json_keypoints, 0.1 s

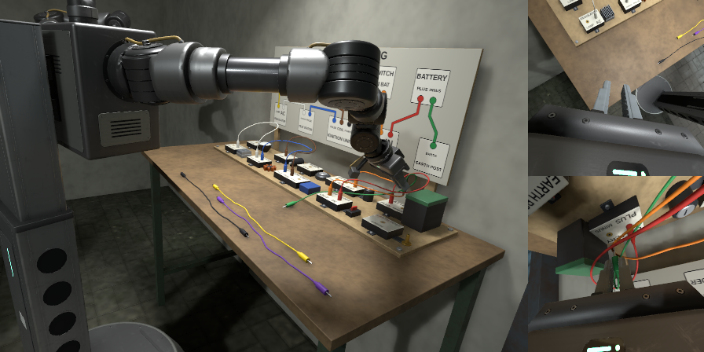R 619 -614 109, 61 -37 -70, 52 85 0, 11. L 466 348 274, 26 -46 -85, -87 -50 0, 21. Base. Camera -312 -886 415, 72 61 -33, 66 -75 6
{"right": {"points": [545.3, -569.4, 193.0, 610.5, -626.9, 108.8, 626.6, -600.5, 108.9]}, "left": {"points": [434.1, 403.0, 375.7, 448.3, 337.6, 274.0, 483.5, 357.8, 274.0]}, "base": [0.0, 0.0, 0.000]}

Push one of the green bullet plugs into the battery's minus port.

{"right": {"points": [545.6, -575.3, 172.2, 613.9, -628.5, 88.5, 624.4, -611.4, 88.6]}, "left": {"points": [434.6, 403.1, 375.6, 448.7, 337.8, 273.9, 483.9, 358.0, 273.9]}}
